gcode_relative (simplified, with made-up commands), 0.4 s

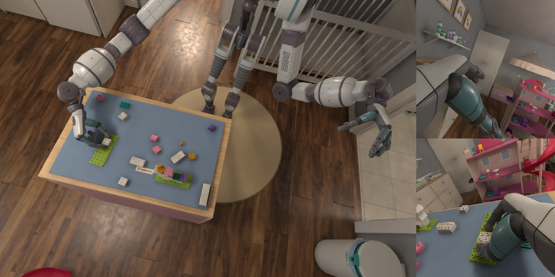R 857 -317 45, -10 76 -64, 99 15 2, 20, tips 23 31 153, 22 87 154, 9 55 79. L 470 638 323, 79 -43 -43, -60 -69 -41, 119, tips 21 13 152, 30 -130 154, 6 -130 154. Base. Camera 1041 195 1022, -40 -8 -91, -43 90 11

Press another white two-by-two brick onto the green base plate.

T1 G91 G1 X-24.6 Y-7.6 Z33.4 A-0.9 B0.1 C-2.9 S33.8
T1 M100 (thumb) -1.9 -4.8 0.1
T1 M100 (index) -0.1 4.2 0.0
T1 M100 (middle) 0.0 -0.7 9.9
